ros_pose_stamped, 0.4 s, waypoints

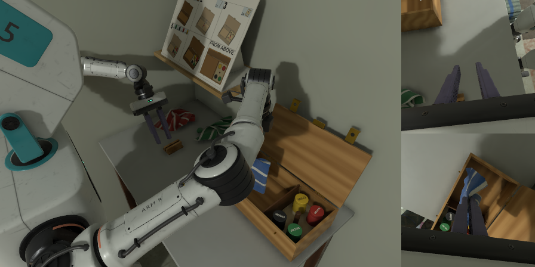R 582 -136 231, 0 0 -100, 93 37 0, 5. L 439 190 160, 0 -50 -87, -100 -1 0, 35. Base. Camera 143 -538 818, 41 65 -64, 82 -58 -5
right_pose: {position: {x: 0.5818, y: -0.1357, z: 0.2311}, orientation: {x: 0.563, y: 0.826, z: -0.001, w: 0.000}}
right_gripper: {position: 0.0047}
left_pose: {position: {x: 0.4387, y: 0.1899, z: 0.1603}, orientation: {x: 0.686, y: -0.681, z: 0.182, w: 0.183}}
left_gripper: {position: 0.0348}
base: {forward: 0.0000, left: 0.0000, turn_left: 0.000}

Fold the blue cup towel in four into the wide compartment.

right_pose: {position: {x: 0.5568, y: -0.1382, z: 0.2423}, orientation: {x: 0.680, y: 0.734, z: -0.001, w: -0.003}}
right_gripper: {position: 0.0068}
left_pose: {position: {x: 0.4388, y: 0.1899, z: 0.1603}, orientation: {x: 0.686, y: -0.681, z: 0.182, w: 0.183}}
